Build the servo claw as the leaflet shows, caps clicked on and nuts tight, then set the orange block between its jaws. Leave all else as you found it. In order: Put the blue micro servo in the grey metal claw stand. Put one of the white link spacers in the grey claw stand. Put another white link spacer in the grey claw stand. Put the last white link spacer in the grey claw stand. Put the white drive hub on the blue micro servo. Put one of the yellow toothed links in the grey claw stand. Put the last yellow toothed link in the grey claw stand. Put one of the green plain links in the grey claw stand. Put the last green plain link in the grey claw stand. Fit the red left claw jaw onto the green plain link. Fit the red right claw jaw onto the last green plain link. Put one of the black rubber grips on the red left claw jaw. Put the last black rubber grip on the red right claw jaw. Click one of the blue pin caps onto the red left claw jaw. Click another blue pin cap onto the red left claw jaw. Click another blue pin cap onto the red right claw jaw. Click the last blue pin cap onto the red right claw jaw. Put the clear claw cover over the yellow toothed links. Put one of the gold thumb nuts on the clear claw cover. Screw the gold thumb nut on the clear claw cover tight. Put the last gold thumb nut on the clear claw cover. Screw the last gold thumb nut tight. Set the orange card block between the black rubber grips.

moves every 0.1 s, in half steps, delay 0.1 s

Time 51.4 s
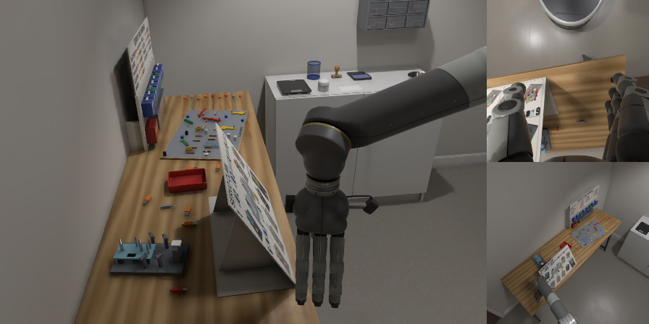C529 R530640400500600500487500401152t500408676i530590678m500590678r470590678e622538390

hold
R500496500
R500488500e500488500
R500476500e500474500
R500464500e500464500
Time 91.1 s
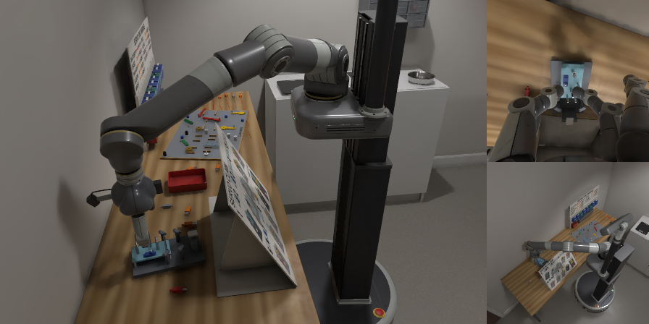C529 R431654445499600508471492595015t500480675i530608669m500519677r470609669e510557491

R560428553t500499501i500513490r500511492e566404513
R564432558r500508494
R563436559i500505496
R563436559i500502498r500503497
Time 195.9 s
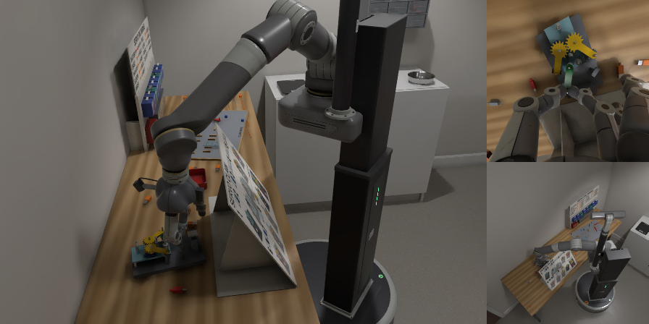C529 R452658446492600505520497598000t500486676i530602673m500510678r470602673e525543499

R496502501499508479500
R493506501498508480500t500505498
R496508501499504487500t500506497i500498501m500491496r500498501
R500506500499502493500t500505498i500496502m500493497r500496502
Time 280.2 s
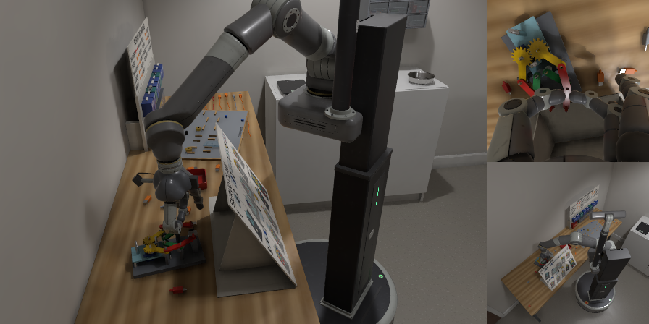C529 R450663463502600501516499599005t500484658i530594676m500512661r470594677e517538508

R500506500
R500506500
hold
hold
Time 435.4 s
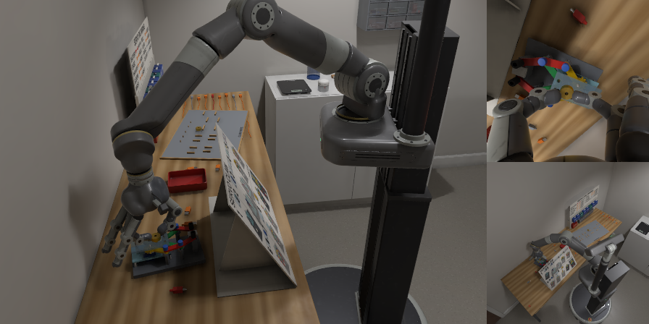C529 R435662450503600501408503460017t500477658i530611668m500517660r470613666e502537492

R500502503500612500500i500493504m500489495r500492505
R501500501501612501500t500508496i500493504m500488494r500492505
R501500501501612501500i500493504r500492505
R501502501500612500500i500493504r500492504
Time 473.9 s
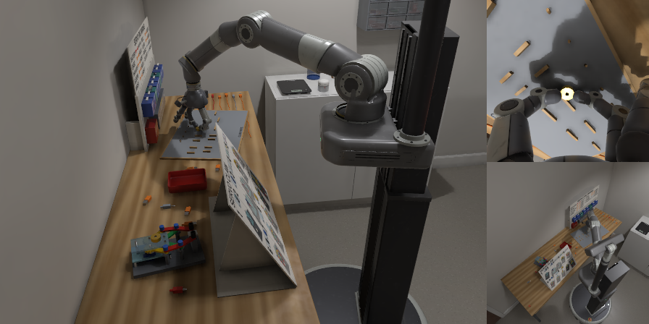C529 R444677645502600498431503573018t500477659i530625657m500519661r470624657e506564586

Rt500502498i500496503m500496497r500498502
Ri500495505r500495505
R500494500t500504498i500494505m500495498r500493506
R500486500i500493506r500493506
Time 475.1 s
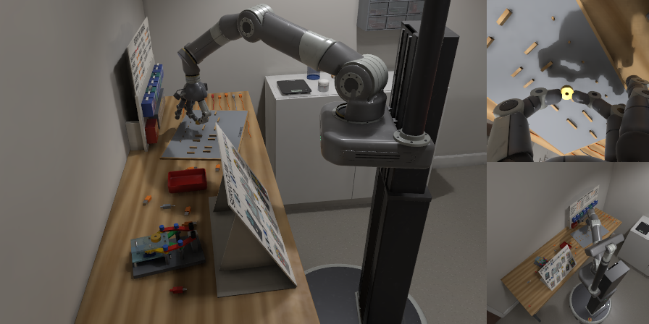C529 R444669645502600498431503573016t500478658i530609669m500517660r470609669e507559585

R500498497i500494504m500487493r500493504
R499496482i500494503r500493504
R497494462501498501500
R497494438501496501500r500495502
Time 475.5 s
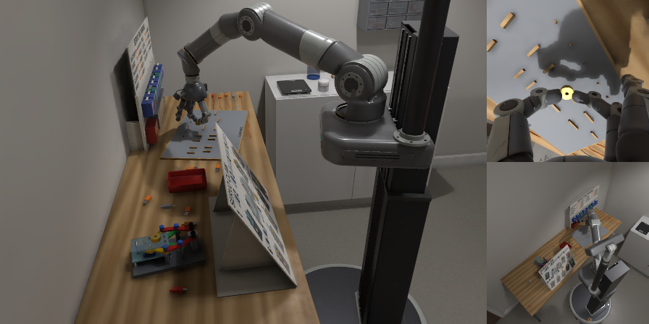C529 R444669643502600498431503573016t500478658i530602673m500517661r470600674e507557584

R496492419500496500500i500496502
R494490405500496500500i500495502r500497501
R494490396501496499500
R496490389500494500500
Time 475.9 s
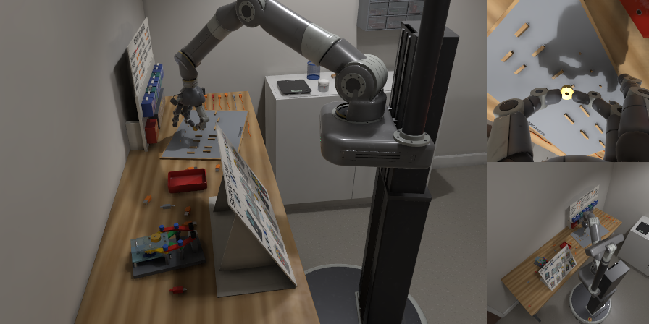C529 R443667624501600499429502570016t500478658i530597675m500517661r470596676e507545575

R496490389500494500500
R496490392500494500500
R493492392500492500500
R493492392499488499500
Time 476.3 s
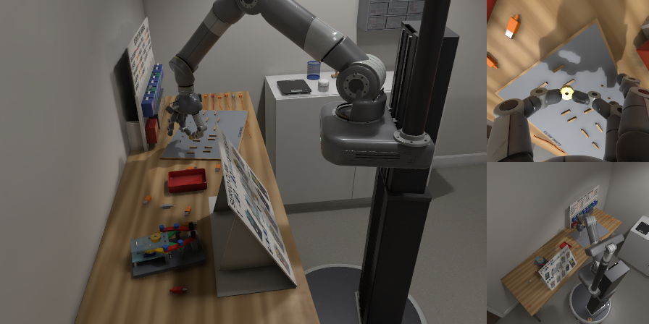C529 R442665600500600500426501567016t500478658i530595676m500517661r470596676e507534562

R493490392499484499500
R493490392500478500500
R492490391500472500500
R490490392499466499500
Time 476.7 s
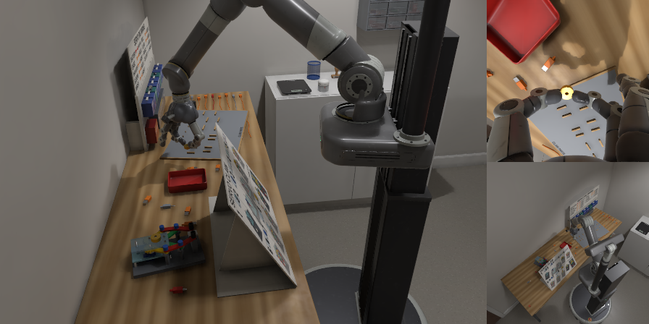C529 R440663576500600500417500555016t500478658i530595676m500517661r470596676e507527551

R489492393499462499500
R490492392499458499500
R487490392500454500500
R487490392500450500500
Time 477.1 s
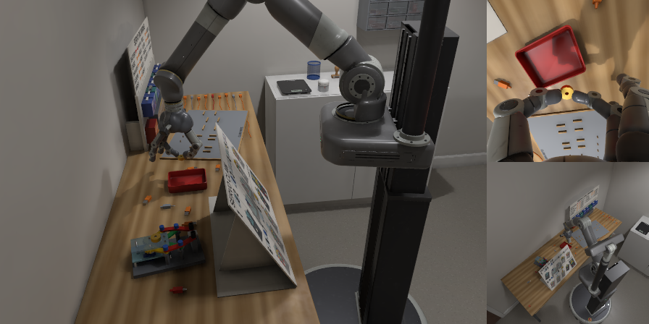C529 R438661552501600500404501528016t500478658i530595676m500517661r470596676e508524541

R489492393499446499500
R486492393499442499500
R486492393500438500500
R486490393500436500500e491506476
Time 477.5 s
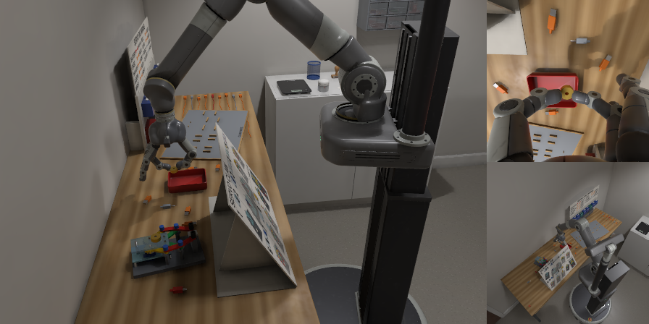C529 R435659525501600500402501478016t500478658i530595676m500517661r470596676e507523531

R485490392500434500500
R483492393499430499500
R483492393500426500500
R483490393500426500500
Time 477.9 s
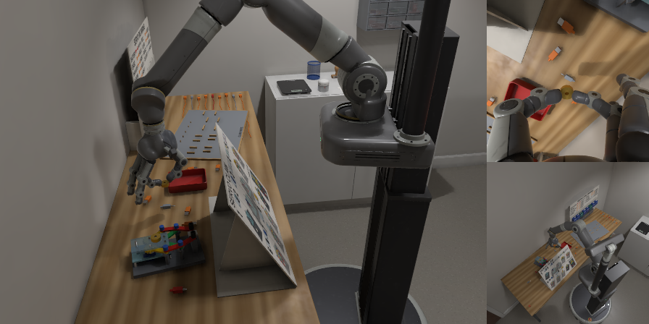C529 R432657504502600501423502436016t500478658i530595676m500517661r470596676e504525527

R486490393500426500500
R485492392500424500500
R483492393500424500500
R483492393500424500500
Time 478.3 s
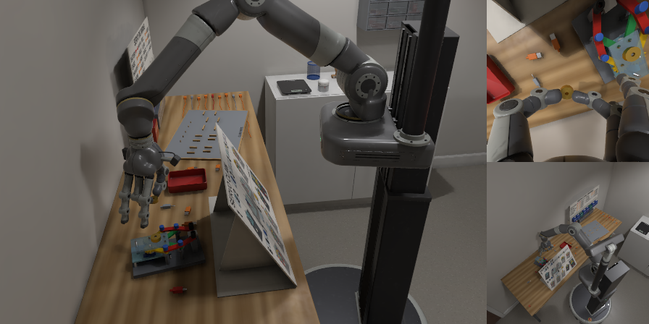C529 R429655480501600502472502404016t500478658i530595676m500517661r470596676e501530519

R484492395500424503500
R486492396500428503500
R486492402500432500500
R488504422500444500500
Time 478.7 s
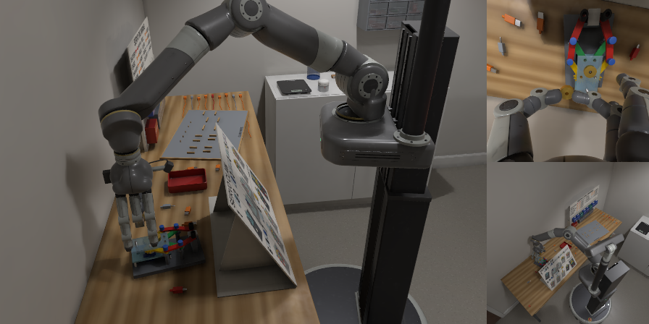C529 R425654457499600503528503404016t500478658i530596676m500517661r470596676e497538509

R491518446500462503500
R497522473500480503500
R499518490
R500514500
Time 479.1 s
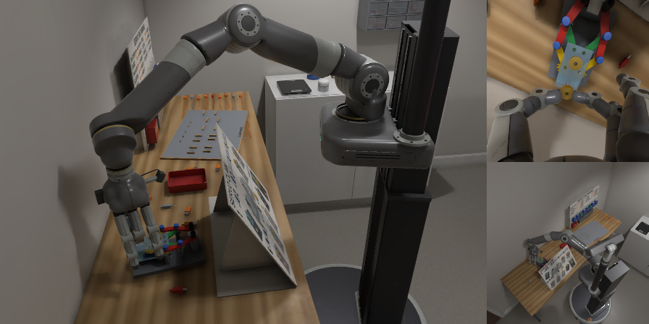C529 R424658446498600503551503414016t500478658i530596676m500517661r470596676e494547501

R499508501
R500504500500498500500
R500502500
hold
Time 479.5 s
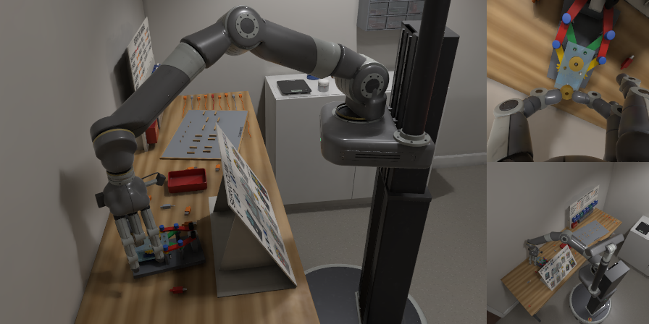C529 R424659446498600503552503415016t500478658i530596676m500517661r470596676e494547501

hold
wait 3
R501502501497500497500
R501504501497500494500
R499506501
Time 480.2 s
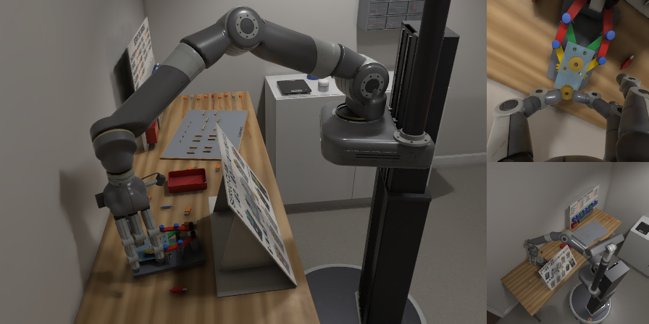C529 R424659446500600502552502415016t500478658i530596676m500517661r470596676e493548502

R500506500
R500506500
R499508501
hold
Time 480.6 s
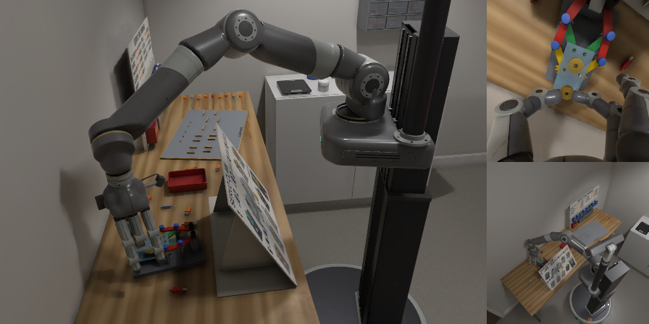C529 R424661446501600502552501415016t500478658i530596676m500517660r470596676e492549502

hold
hold
R500502500
R500504500
R500506500
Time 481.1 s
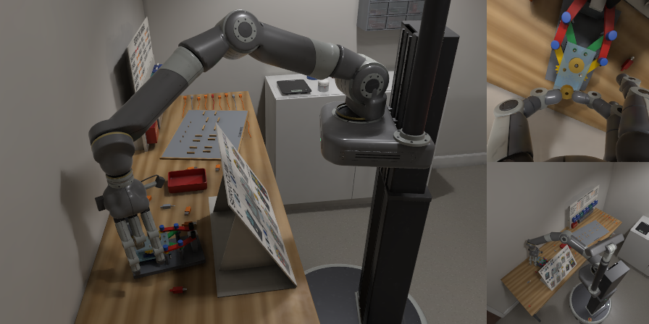C529 R424661446501600502552501415016t500478658i530596676m500517660r470596676e492550502

R497506500499500499500
hold
hold
R497506500500542500500
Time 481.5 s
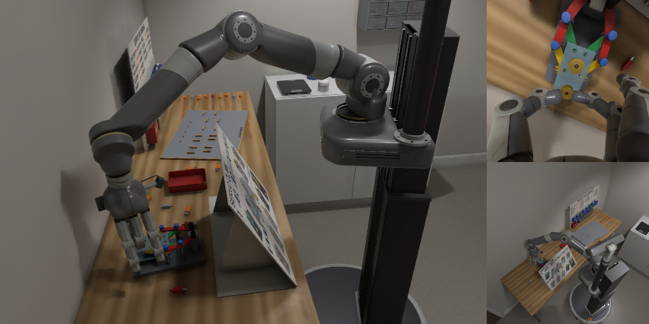C529 R424662446501600501552500415016t500478658i530596676m500517660r470596676e492550502

R497506500500584500500
R497506500501596499500
R497506500501598499500
R497506500500598500500
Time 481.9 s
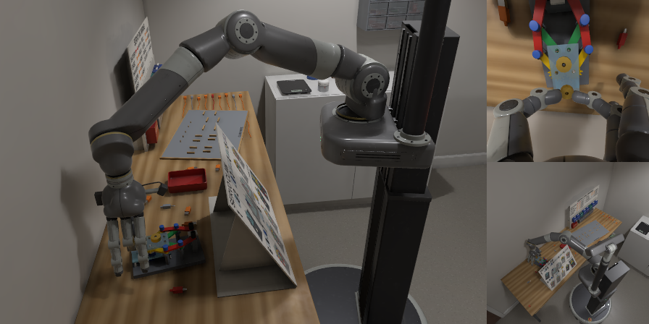C529 R423662446502600501496501400016t500478658i530596676m500517660r470596676e493549498

R499506501500592500500t500506497i500499500m500490495
R499506501500556500500t500502499m500497499
R499506501500518500500t500499500i500501500m500501500
Rt500498500i500501500m500502500
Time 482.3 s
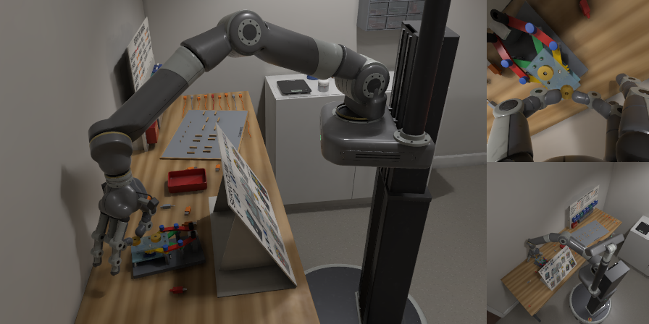C529 R423662446502600500446501416016t500477658i530595676m500517660r470596676e495548497

R500506500500492500500t500496500m500504500
R501502499497456503500t500495500m500505500
R503498500494420505500t500495500i500514493m500506500r500514492
R503496503496404504500i500519489m500504500r500517491e490498536
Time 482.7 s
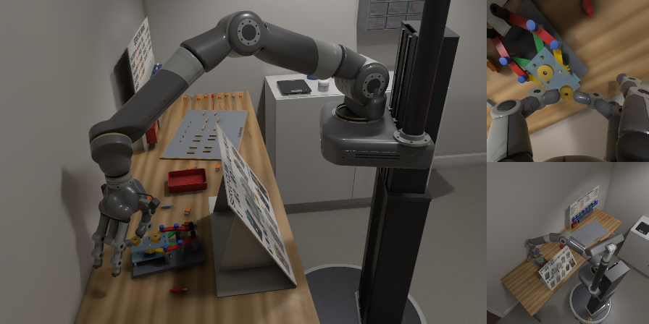C529 R423662446501600499458500409023t500474658i530596676m500520660r470596676e494548498

R501498501499408501500t500506500i500526482m500496500r500527482
R500500500500442500500t500508500m500495500
R500500500500480500500t500507500m500495500
Rt500505500m500495500
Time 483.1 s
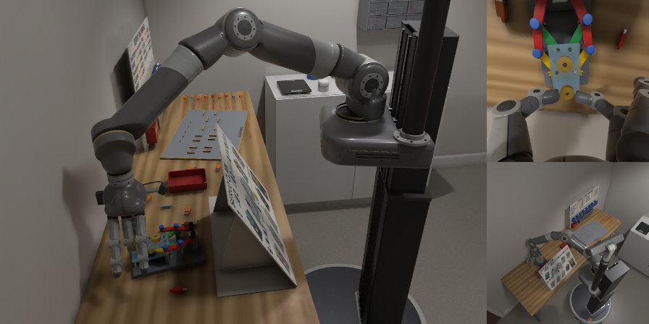C529 R423662447501600497520497402019t500477658i530622659m500519660r470623659e492549503

R501500499500508500500t500498500m500495500
R500500497500540500500t500500499i500499501m500497498r500499501
R500502500500578500500t500501498i500495504m500496497r500495504
R499502501500596500500t500505498i500494505m500495498r500493506
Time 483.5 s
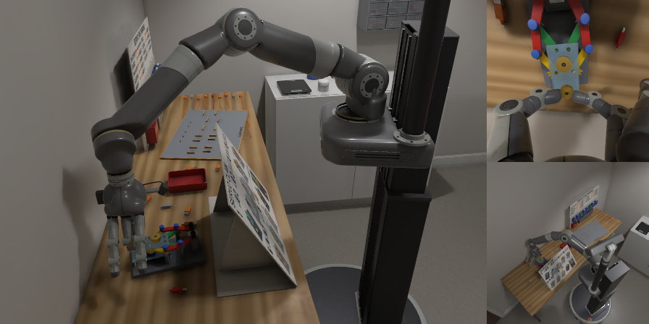C529 R423662446500600497499497400017t500477658i530624657m500517660r470624657e493547502

R500500500500596500500t500504498i500495504m500495498
R500500500500562500500t500501500i500501500m500498500r500501500
R500500500500522500500t500499500i500504497m500501500r500505496
Rt500498500m500502500
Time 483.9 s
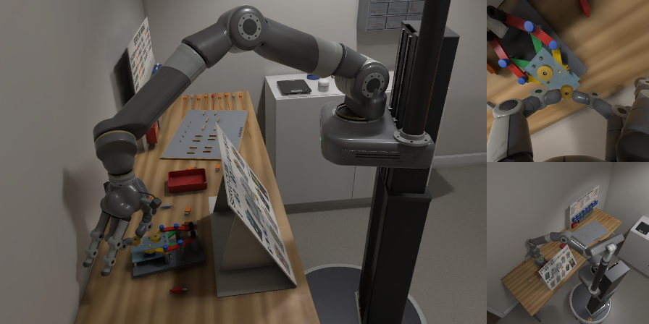C529 R423662447499600498445497416017t500477658i530621660m500517660r470621661e495546498

R500500500500496500500t500496500i500502498m500504500
R500500500500464500500t500495500i500501498m500504500
R501500501500424500500t500498500m500505500r500501499
R501500501499404501500
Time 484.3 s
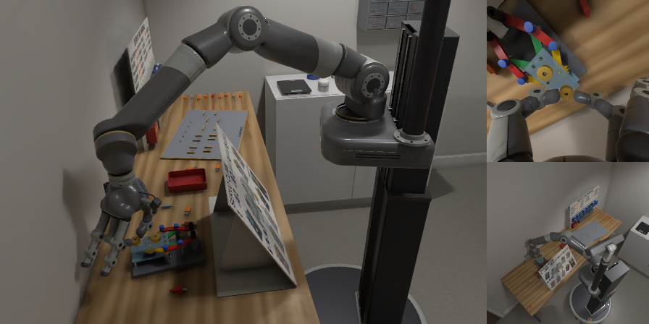C529 R423662446499600498455497411023t500474658i530621661m500520660r470624658e495546499

R500500500499402501500i500503498r500501499
R500500500500404500500i500503498r500502498
R500500500500404500500t500503500i500506494m500499500r500502498
R501500501500404500500t500506500m500495500
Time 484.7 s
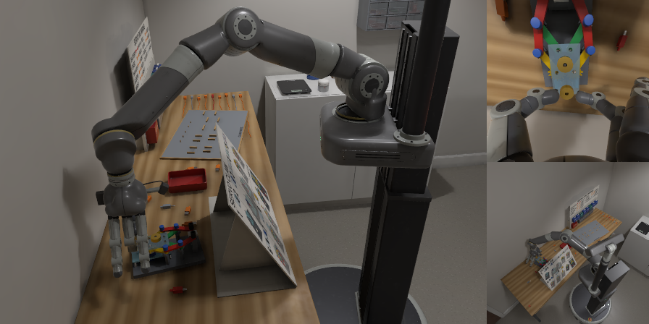C529 R423662446501600497536497407027t500473658i530620661m500524660r470623659e492549504

R501500501500404500500
R501500501500428500500t500504500m500495500
R500500500500468500500t500498500m500495500
Rt500498500m500499500
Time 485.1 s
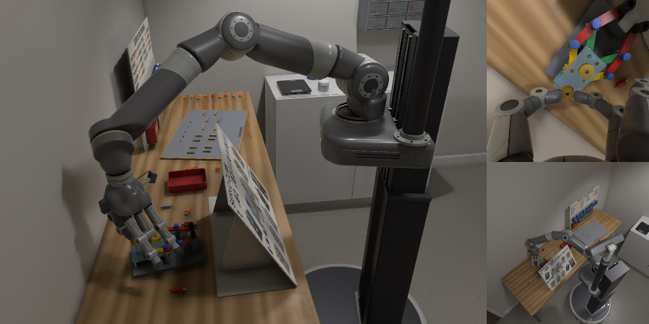C529 R424662447503600498582497442018t500478658i530619662m500519660r470622659e490551506

Rt500501499i500504496m500496498r500501499
R500500500501524501500i500502498r500499501
R500500500500564500500t500504499i500501499m500495498r500498502
R497500500500592500500i500501499r500498502
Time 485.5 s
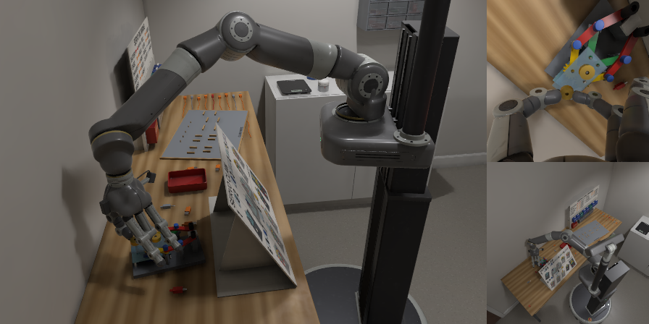C529 R424662447502600498575497434017t500477658i530617663m500518660r470621661e491550505

R497500500500598500500t500504498i500501499m500494497r500497502e506492492
R499500499500596500500t500505498i500500499m500493497r500496503
R499500499500596500500i500499500m500492497r500497502
R499500499500596500500m500491496r500499501
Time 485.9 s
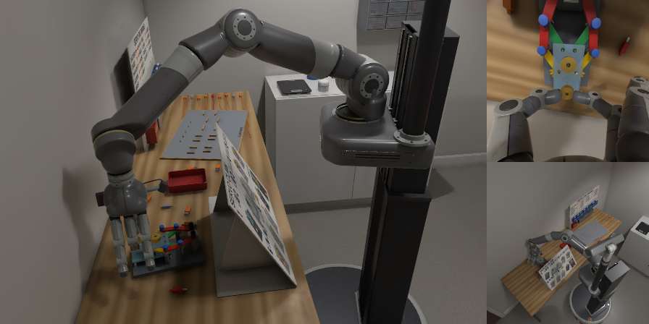C529 R424662447500600497509497400017t500478658i530613667m500518660r470614666e493548502

R499500501500596500500t500506497i500501499
R499502501500584500500t500504498i500502498m500494497r500501499
R500500500500546500500t500501499i500502498m500498499
R500500500500512500500t500499500i500503498m500501500
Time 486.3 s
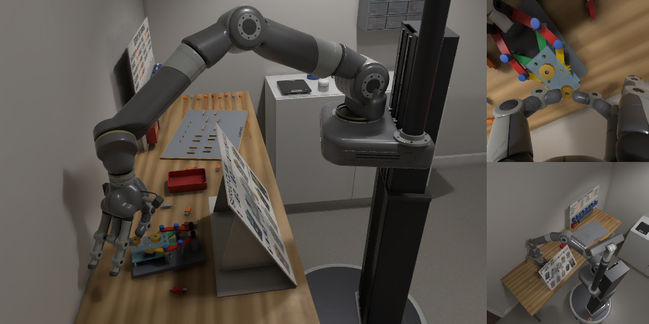C529 R423662447499600498450497413017t500477658i530608670m500518660r470613667e495546499

Rt500497500m500503500
R500500500500486500500t500496500m500505500
R500502500500448500500t500496500i500506496m500506500r500502499
R501502501500414500500t500498500i500508494r500507495
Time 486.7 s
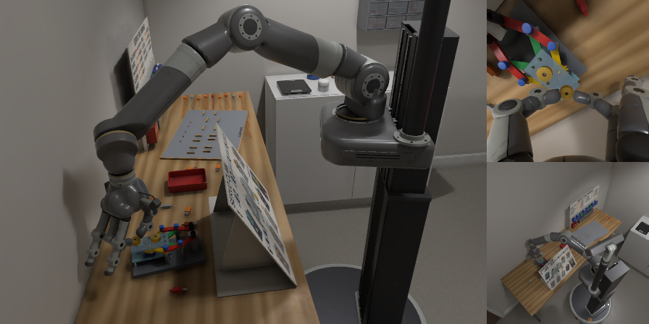C529 R423662446499600498449497414021t500475658i530608670m500520660r470613667e495546499

R501500501500402500500r500509493
R500498500500402500500i500506496r500508493
R501500499500404500500i500505496
R500500500500404500500t500506500i500511491m500496500r500504496
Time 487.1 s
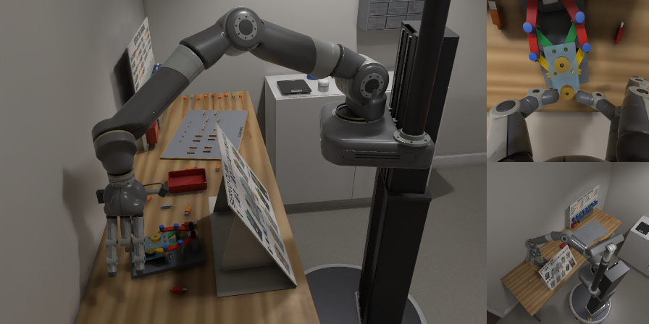C529 R424662446500600497517497401027t500473658i530614666m500524660r470621661e493548503

R501500501500404500500m500495500
R501500501500408500500m500495500
R501500501500442500500t500500499m500495500
Rt500498500m500495500
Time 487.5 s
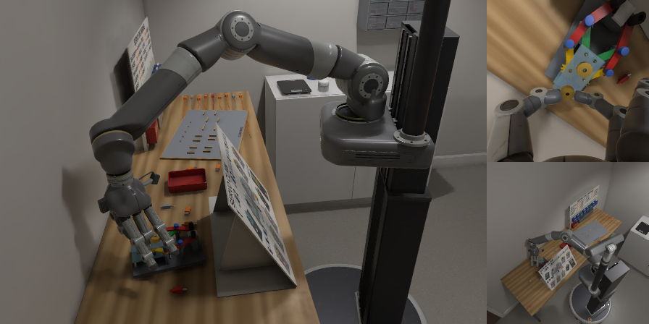C529 R424662447502600498582497442018t500478658i530623658m500519660r470620661e491551506

Rt500499499m500498499
R500500500500506500500t500502498i500499501m500496497r500502498
R497500500500540500500i500497502r500500499
R497500500500578500500t500504499i500496503m500495498r500499501
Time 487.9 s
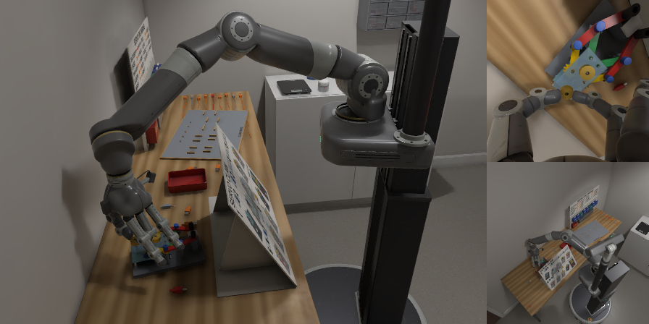C529 R424662447502600498582497444017t500477658i530623658m500517660r470620661e491551506

R499500499500594500500i500496503m500494498r500499501
R499500499500598500500t500504499i500492506m500493497r500499500e506490492
R497500500500598500500t500505498m500492496r500498502
R497500500500596500500i500492506m500491496r500497502
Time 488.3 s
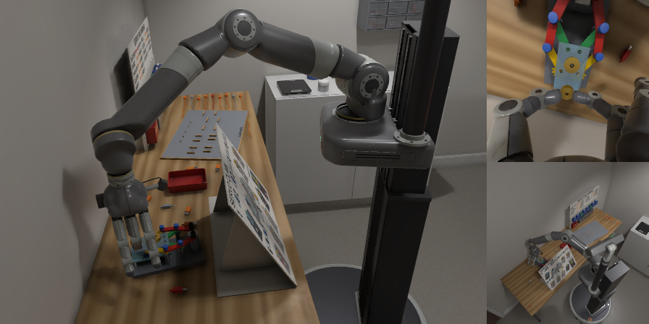C529 R424662446501600497520497402017t500477658i530616664m500518660r470616664e492548503

R497500500500596500500t500506498i500492505r500493505
R499500501500596500500t500507497i500492505m500490495
R499500501500570500500i500493504m500489495r500493504
R500500500499530501500t500508497i500492504m500488494r500494504
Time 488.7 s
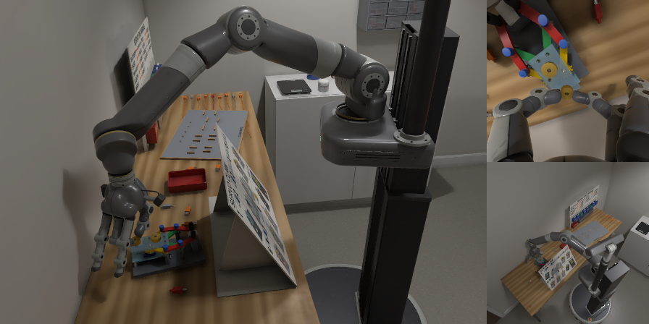C529 R423662447499600498457498410017t500477658i530607670m500517660r470611668e494546499

Ri500493504r500494504
Rt500508496i500493504r500493504
Rr500496502
Rt500504498i500499500m500494497r500501500
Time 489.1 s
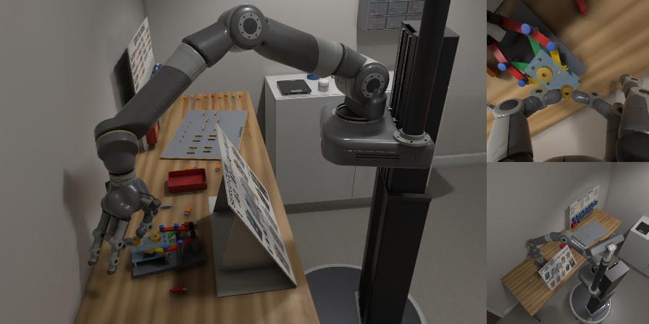C529 R423662447498600497445497417016t500478658i530599674m500517661r470603673e495546499

Rt500499500i500503498m500501500r500505498
Rt500498500m500502500r500503498
R500502500500498500500t500497500m500503500r500501499
R500502500500472500500t500495500m500505500
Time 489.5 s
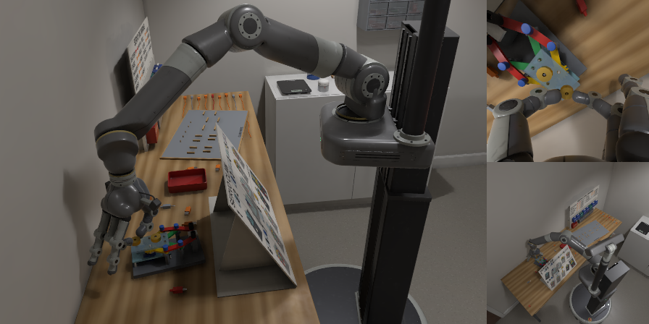C529 R423662447498600497445497416017t500477658i530599674m500518660r470605672e495546499

R500500500500432500500i500509495m500506500r500509494
R500500500500408500500t500498500i500515491m500504500r500517488
R501500501500404500500i500516490r500519487
R503498500500404500500t500501500i500514490r500513491
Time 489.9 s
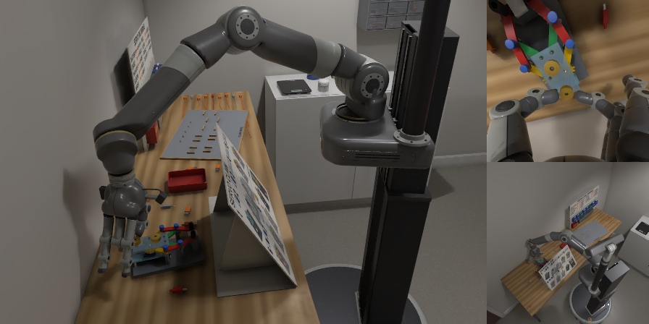C529 R423662446500600497496497400028t500473658i530610668m500524661r470609669e493548503

R501498501500404500500i500510492r500506495
R500500500500404500500t500506500i500508493m500494500r500507493
R500500500500404500500i500505496
R500500500500420500500
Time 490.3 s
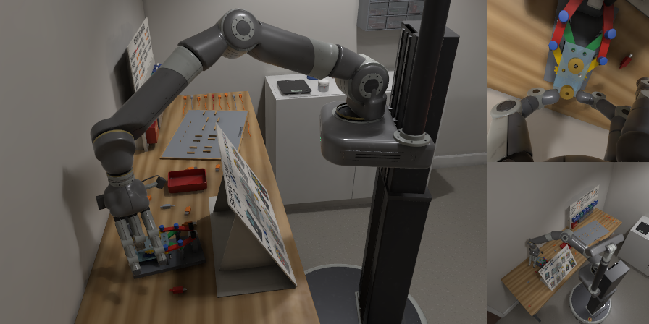C529 R424662447502600497565497424023t500476658i530623658m500522661r470617663e491551506

R501500501500458500500t500499500m500494499
Rm500498499
Rt500501498i500498502m500495497r500504496
R499500501501518501500i500496504r500502498
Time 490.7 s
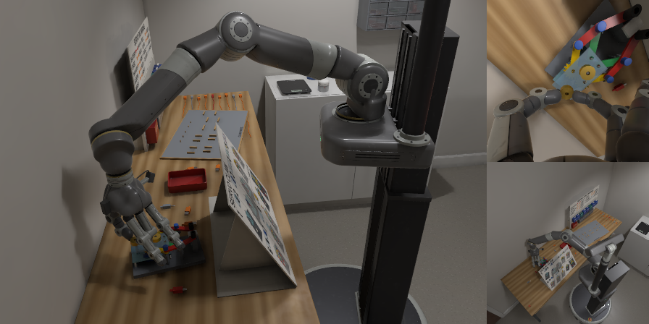C529 R424662446503600498584497445017t500477658i530625657m500517660r470619662e490552506

R497500500500558500500t500503499i500495505m500495498r500501499
R497500500500588500500t500504499i500495505m500494498r500501500
R497500500500596500500i500495504m500493497r500499500
R499500501500598500500t500505498i500495504m500492496r500499501
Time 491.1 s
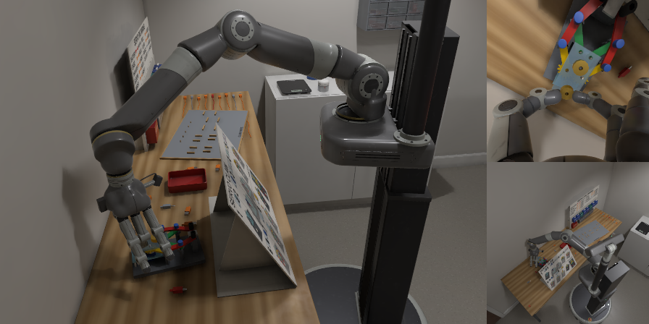C529 R424662446502600497557497418017t500477658i530620661m500517660r470616664e491550505

R499500501500598500500i500494504m500491496r500495504e507490490
R499500501500596500500i500494504m500490495r500492505
R499500501500596500500t500506497i500494504m500489495r500496503
R499500501500590500500t500505498i500496503m500491496
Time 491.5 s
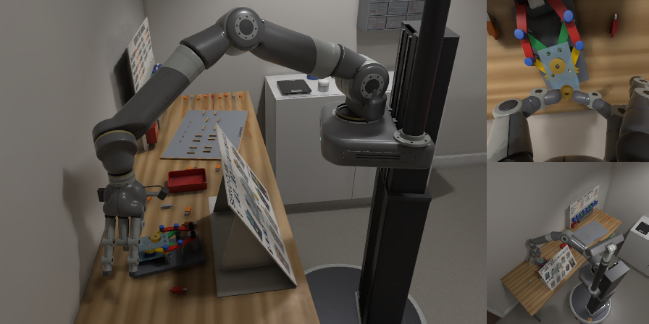C529 R423662446499600497485497401017t500477658i530612667m500517660r470612667e493547502

R500500500500554500500t500502499i500501500m500497499r500506496
Rt500499500i500503498m500501500
Rt500498500m500503500r500504497
R500502500500492500500t500496500i500503498m500504500
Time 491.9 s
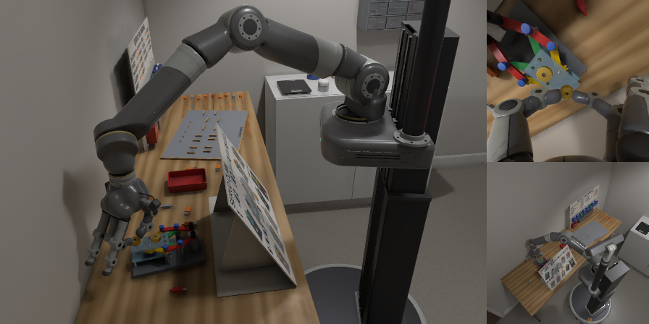C529 R423662447498600498445497417017t500477658i530613667m500517660r470612667e495546499

R500500500500456500500i500509493m500506500r500504497
R501500499500418500500i500509493r500507494
R501500501500404500500t500499500i500505496r500508493
R501500501500404500500i500505496
